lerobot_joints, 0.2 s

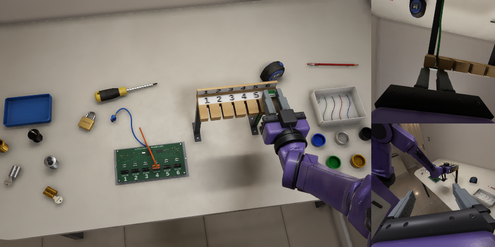R joints 153 35 37 111 51 -58 99, 425 13 433, -12 94 -31, 99 11 -4, 94. L joints 145 -7 -18 125 14 57 -12, 554 451 257, 76 60 -24, -62 78 0, 21. Torso joints 756. Camera 107 440 989, 35 19 -92, 52 -86 2
{"right_j1.pos": 153.0, "right_j2.pos": 34.7, "right_j3.pos": 37.3, "right_j4.pos": 110.8, "right_j5.pos": 51.5, "right_j6.pos": -58.0, "right_j7.pos": 98.9, "right_grip.pos": 100, "left_j1.pos": 145.4, "left_j2.pos": -7.4, "left_j3.pos": -17.5, "left_j4.pos": 125.3, "left_j5.pos": 14.2, "left_j6.pos": 57.1, "left_j7.pos": -12.0, "left_grip.pos": 23, "t1.pos": 755.6}

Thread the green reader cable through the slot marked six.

{"right_j1.pos": 152.9, "right_j2.pos": 34.7, "right_j3.pos": 37.3, "right_j4.pos": 110.7, "right_j5.pos": 51.5, "right_j6.pos": -58.0, "right_j7.pos": 99.0, "right_grip.pos": 100, "left_j1.pos": 145.2, "left_j2.pos": -7.4, "left_j3.pos": -17.5, "left_j4.pos": 125.2, "left_j5.pos": 14.1, "left_j6.pos": 57.1, "left_j7.pos": -11.9, "left_grip.pos": 38, "t1.pos": 755.5}
